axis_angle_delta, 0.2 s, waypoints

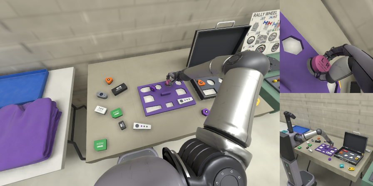R 542 -353 46, 1 0 -100, 100 0 1, 36, tips 13 15 104, 20 63 105, 5 63 106, -8 36 47. Base. Head -14 57. Camera 119 -20 663, 52 -13 -84, -25 -97 0

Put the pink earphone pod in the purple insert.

position: 0.0 0.2 -0.6; rotation: -0.53 -0.17 0.83 1.5; gripper: 2.1; thumb: 0.1 1.8 -0.4; index: -0.1 -0.9 -0.2; middle: 0.0 -1.0 -0.3; ring: 0.0 0.0 0.0
base: 0.0 0.0 0.0
